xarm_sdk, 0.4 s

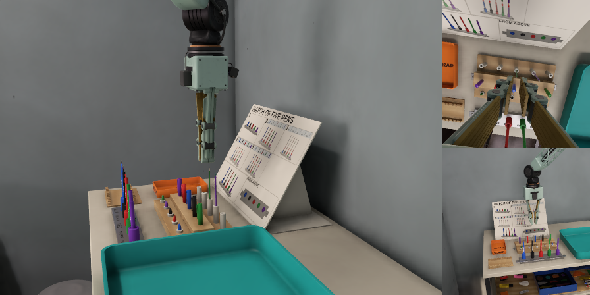R 578 -701 981, -1 2 -100, -100 -2 1, 15. Camera -449 -431 1223, 94 -28 -21, -29 -96 -1
arm.set_servo_cartesian([577.7, -700.5, 981.4, 179.7, 1.2, -89.1])
arm.set_gripper_position(72)

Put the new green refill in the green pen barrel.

arm.set_servo_cartesian([577.9, -707.6, 979.1, 179.9, 0.1, -89.1])
